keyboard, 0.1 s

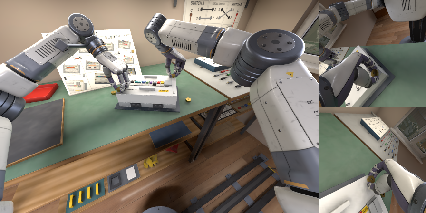R 70 241 529, 0 100 0, 84 0 54, 18, tips 15 29 124, 24 62 125, 6 63 125, -10 40 61, -21 39 55. L -171 240 394, 0 100 0, -93 0 36, 19, tips 15 -28 124, 24 -62 125, 6 -62 125, -10 -41 63, -21 -39 57. Base. Head -2 41. Camera 336, 0 66 75, 100 0 0

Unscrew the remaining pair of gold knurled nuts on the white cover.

R> q6 x15 L> q6 x15 thumb 0 -1 0 ring 0 0 -1
